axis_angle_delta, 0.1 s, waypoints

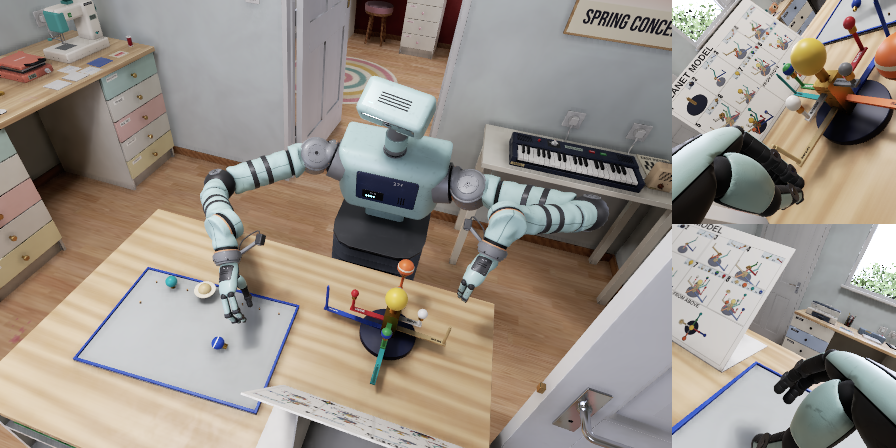R 652 -227 91, 15 47 -87, 98 6 20, 40, tips 13 13 104, 20 66 105, 5 66 105. L 469 256 132, 0 0 -100, -95 30 0, 0, tips 13 -35 104, 20 -42 105, 5 -41 105. Base. Camera 1153 86 888, -72 -17 -67, -28 96 7

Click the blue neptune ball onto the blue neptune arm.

right position: 5.7 -7.4 -3.6; rotation: 0.94 0.34 -0.06 12.9; gripper: 4.0; thumb: 0.0 0.0 0.0; index: 0.0 0.1 0.0; middle: 0.0 -0.1 0.0
left position: 0.0 0.0 0.0; rotation: -0.31 -0.95 0.01 0.1; gripper: 0.0; thumb: 0.0 -0.3 -0.1; index: -0.1 0.2 -0.1; middle: 0.0 0.2 -0.1
base: 0.0 0.0 0.0
